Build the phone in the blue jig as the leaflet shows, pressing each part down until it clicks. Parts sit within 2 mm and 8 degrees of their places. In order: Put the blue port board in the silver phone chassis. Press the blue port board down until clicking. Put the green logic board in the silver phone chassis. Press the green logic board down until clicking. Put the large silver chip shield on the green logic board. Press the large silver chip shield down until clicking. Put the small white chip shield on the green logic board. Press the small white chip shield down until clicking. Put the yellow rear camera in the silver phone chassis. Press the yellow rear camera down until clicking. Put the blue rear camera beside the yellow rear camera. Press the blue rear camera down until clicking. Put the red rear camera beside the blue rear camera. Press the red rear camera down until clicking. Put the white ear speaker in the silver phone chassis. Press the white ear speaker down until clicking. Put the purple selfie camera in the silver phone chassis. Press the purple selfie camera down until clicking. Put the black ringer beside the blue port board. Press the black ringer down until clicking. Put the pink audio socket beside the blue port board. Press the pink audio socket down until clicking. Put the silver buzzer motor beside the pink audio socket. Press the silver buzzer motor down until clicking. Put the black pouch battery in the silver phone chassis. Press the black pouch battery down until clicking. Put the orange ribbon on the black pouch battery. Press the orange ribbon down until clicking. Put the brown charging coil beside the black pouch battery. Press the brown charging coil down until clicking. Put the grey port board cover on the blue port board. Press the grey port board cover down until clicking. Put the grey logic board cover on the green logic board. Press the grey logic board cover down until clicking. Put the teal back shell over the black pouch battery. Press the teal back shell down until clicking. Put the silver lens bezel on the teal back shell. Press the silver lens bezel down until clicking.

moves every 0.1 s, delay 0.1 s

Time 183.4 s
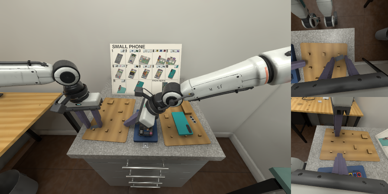C540 R479601320436575513519499598000e586514293 L444603319500600500400500495041e387518273 E500540

L498501501500510500500
L496501501
L493501501
L489501501
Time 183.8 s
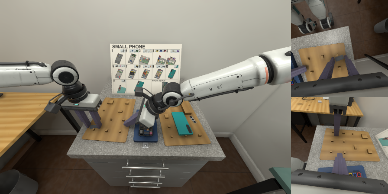C540 R479601320436575513519499598000e586514293 L442603319500600501400500508041e386519272 E500540

L487501502
L487501502
L491501501
R501509499 L495501501
